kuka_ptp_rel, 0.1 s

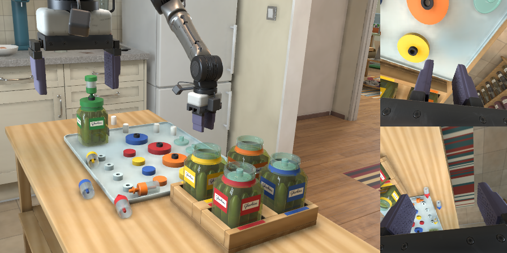R joints 56 11 -70 84 56 -97 65, 518 10 1190, 0 0 -100, 0 -100 0, 94. L joints -44 38 6 101 38 -58 17, 124 477 939, 0 0 -100, -26 97 0, 31. Torso joints 679. Base. Camera 1127 -144 1330, -82 47 -32, 49 87 4

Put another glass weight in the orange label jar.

L: PTP_REL {A1 -1.52, A2 -0.45, A3 -0.07, A4 -3.05, A5 1.20, A6 3.94, A7 -2.55}
